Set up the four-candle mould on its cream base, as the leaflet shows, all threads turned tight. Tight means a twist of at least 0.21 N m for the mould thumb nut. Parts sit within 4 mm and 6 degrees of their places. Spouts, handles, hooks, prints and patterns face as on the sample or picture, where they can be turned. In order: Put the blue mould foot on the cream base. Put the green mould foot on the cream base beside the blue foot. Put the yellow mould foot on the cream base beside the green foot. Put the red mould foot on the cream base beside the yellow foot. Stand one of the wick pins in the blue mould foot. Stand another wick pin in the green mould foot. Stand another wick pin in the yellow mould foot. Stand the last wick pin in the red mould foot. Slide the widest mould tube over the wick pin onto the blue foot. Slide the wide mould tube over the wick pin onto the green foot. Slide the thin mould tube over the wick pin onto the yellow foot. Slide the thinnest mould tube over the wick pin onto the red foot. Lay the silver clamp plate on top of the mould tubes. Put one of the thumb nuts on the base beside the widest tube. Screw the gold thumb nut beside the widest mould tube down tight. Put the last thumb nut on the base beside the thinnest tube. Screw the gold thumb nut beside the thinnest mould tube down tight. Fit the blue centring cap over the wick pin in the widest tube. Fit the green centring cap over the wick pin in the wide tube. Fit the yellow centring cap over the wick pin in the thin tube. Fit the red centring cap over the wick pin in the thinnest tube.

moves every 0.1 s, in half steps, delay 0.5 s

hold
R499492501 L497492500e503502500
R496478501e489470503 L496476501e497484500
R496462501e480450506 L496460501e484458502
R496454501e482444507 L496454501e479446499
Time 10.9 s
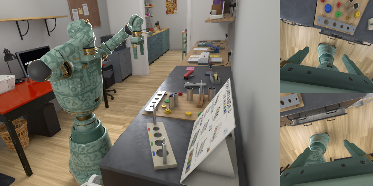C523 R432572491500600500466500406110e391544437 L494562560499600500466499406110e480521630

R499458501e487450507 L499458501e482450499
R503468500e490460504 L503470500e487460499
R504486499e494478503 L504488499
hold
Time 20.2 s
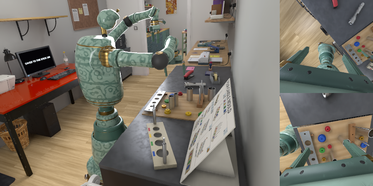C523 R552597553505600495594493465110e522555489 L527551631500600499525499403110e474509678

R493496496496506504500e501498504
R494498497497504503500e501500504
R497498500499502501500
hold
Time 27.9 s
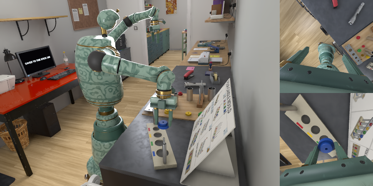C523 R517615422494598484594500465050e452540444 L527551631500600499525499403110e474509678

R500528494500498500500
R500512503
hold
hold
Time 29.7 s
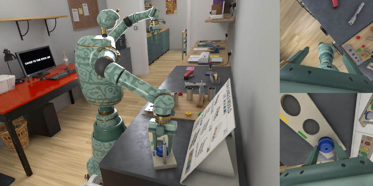C523 R515633407494598484594500466050e459547444 L527551631500600499525499403110e474509678

hold
R500500500500500500512
hold
hold
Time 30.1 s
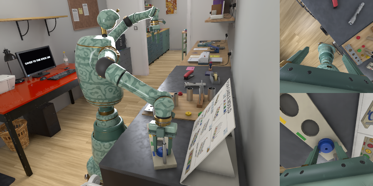C523 R515635407494598484594500466050e460547444 L527551631500600499525499403110e474509678

hold
hold
R499498501
hold
hold
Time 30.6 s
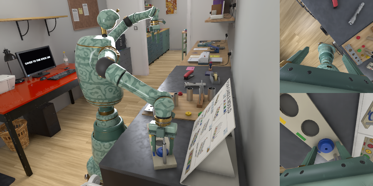C523 R515635407494598484594500466062e460547444 L527551631500600499525499403110e474509678

hold
R503474506500502500500
R509450517500504500500
R525454546500508500500
R542472577500514500500
R553480591500516500500
R556482591500516500500
R558482593500516500500
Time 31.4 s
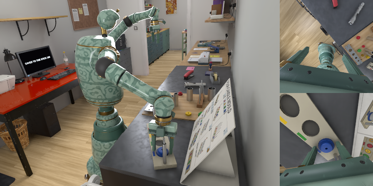C523 R515631408494598484594500465062e458545444 L527551631500600499525499403110e474509678

R559482591500516500500
R562482588500516500500
R565482586500518500500
R567482583501518499500
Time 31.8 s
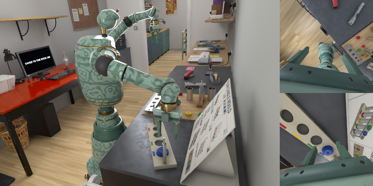C523 R525624424493598484590500456062e462546444 L527551631500600499525499403110e474509678

R570482580501516499500
R574482576500516500500e581528537
R580482573500518500500e585524547
R584480568500518500500e587520557
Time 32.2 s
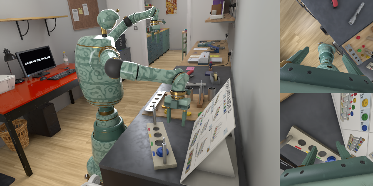C523 R536621442491598485584500446062e471550446 L527551631500600499525499403110e474509678

R583488564500516500500
R583504561499514499500
R577526556499514499500
R554552539499510499500
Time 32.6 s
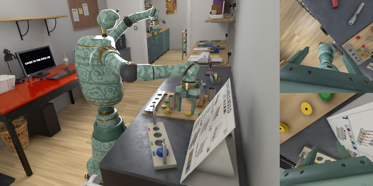C523 R554616461489598487576500435062e492558455 L527551631500600499525499403110e474509678

R530570521500506497500
R511558506
R501534499
R497514497
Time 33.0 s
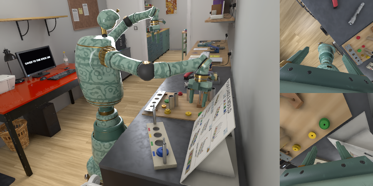C523 R570615474487598488568501427062e506561467 L527551631500600499525499403110e474509678

R499504499
hold
hold
hold
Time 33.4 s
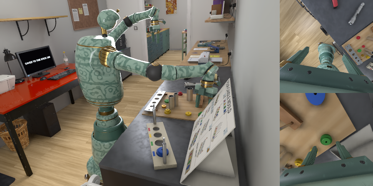C523 R579626480486598489564500423062e514567477 L527551631500600499525499403110e474509678

R499512499
R499526499
R500530500
R500526500
R500516500
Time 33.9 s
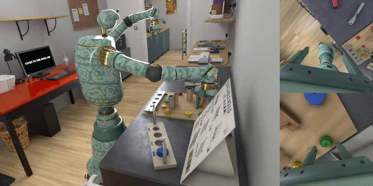C523 R579628480487599489564500423062e514568477 L527551631500600499525499403110e474509678

hold
hold
R497498500500500500460
R497498500500500500460
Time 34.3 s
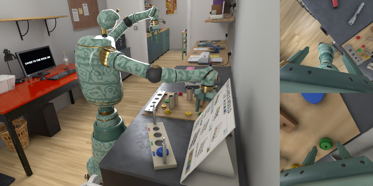C523 R579634479487598489564500423062e514570479 L527551631500600499525499403110e474509678

R500498500500500500460
R500498500500500500490
R500498500500500500490
R500498500500500500490
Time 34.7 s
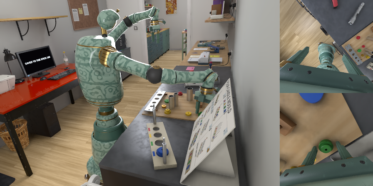C523 R579635479487599489564500423062e514571479 L527551631500600499525499403110e474509678

hold
hold
R497500500
hold
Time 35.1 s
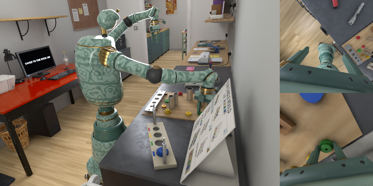C523 R579635479487598489564500423044e514571479 L527551631500600499525499403110e474509678

hold
hold
R500480500
R499460499
R486442494500506500500
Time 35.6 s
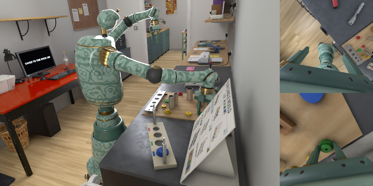C523 R579635479487598489564500423044e514571479 L527551631500600499525499403110e474509678

R472436489500512500500
R449452475500522500500
R427476465500532500500
R419494460501536501500
R418502458501536501500
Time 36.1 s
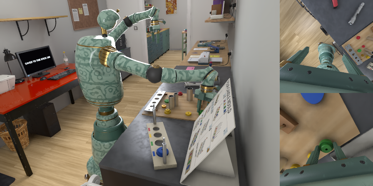C523 R578630479487598489564500423044e513568476 L527551631500600499525499403110e474509678

R419504457501536501500
R422506454500536503500
R423506453500536503500
R427504451500536500500
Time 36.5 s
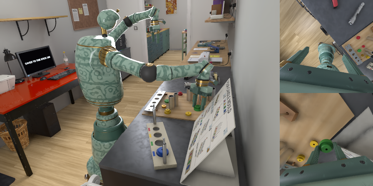C523 R568621474486599490551499414044e505564466 L527551631500600499525499403110e474509678

R430502448500536500500
R432504444500536500500
R436504440500534500500
R440502438500534500500
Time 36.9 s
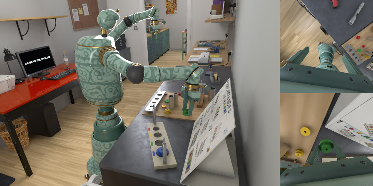C523 R549623464483598496523500403044e486558452 L527551631500600499525499403110e474509678

R444502434500536500500
R445504430500536500500e457482492
R448504430500534500500e463486495
R451504430500534500500e470488496
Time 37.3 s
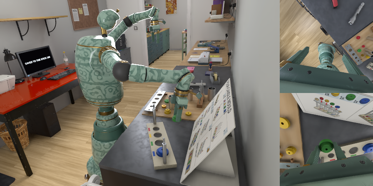C523 R536624454483598500499500400044e475553447 L527551631500600499525499403110e474509678

R455512437499530501500e483494497
R463520449497524500500
R478522471499514499500
R493518490
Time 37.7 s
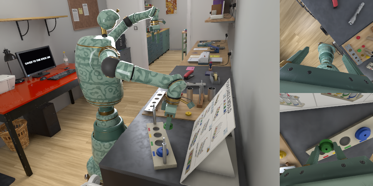C523 R522625437484598506469500405044e463546444 L527551631500600499525499403110e474509678

R500510500
R499502501499500501500
hold
hold
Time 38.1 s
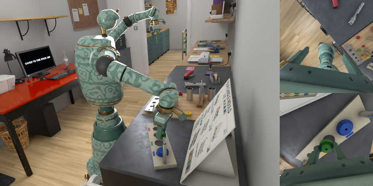C523 R514629425485598508450500413044e460545444 L527551631500600499525499403110e474509678

R500500500
hold
hold
hold
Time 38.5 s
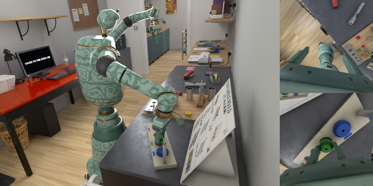C523 R513631424485599508450500414044e460546444 L527551631500600499525499403110e474509678

R499504501
R499510501
R500514503
R500512500
R500512500
R499510501
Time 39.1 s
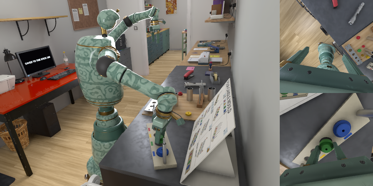C523 R513631424485598508450499414044e461546444 L527551631500600499525499403110e474509678

R499506501
hold
R500500500
hold
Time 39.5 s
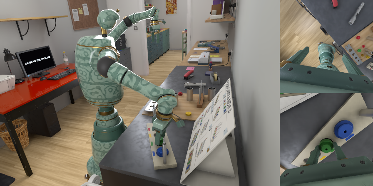C523 R513634425485598508450499414044e462547444 L527551631500600499525499403110e474509678

R500500500500500500512
hold
hold
hold
hold
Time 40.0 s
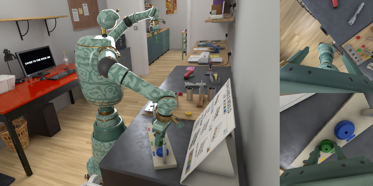C523 R513635425485598508450499414044e462547444 L527551631500600499525499403110e474509678

hold
R501474507
R504450518500502500500
R512452551500508500500
R519466586500512500500
R525472603500514500500
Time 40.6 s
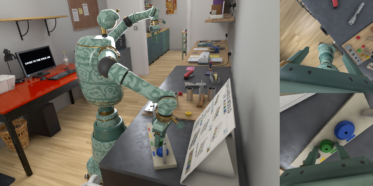C523 R513635425485598508450500414056e462547444 L527551631500600499525499403110e474509678

R527474604500516500500e503502500
R527476604503516500500
R527476607503514500500
R525474606500514500500
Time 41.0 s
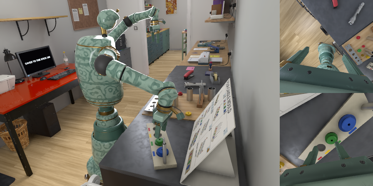C523 R515627433485599509446499416056e459544444 L527551631500600499525499403110e474509678

R525474606500514500500
R527476604503514500500
R527480604503514500497
R525496603501516499500
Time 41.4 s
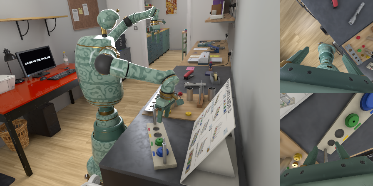C523 R522620458486599511436500423056e461544444 L527551631500600499525499403110e474509678

R524518596500514500500
R516546569500510500500
R509566540
R502556516501502499500
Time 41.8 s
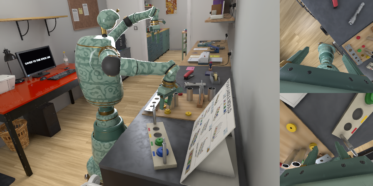C523 R527615481487598512429499430053e469547445 L527551631500600499525499403110e474509678

R500532503
R499512499
hold
hold
